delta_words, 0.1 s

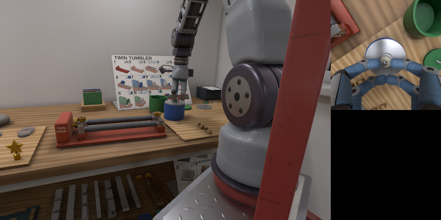R 63 199 828, -1 100 0, 15 0 99, 16, tips 19 -16 131, 18 16 131, -18 6 130, -18 -6 131. Base. Camera 290, 1 28 96, 100 -3 0

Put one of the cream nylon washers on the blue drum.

R down 1 tipaway 0 close 15t500501499i500498499m500498499r500502499
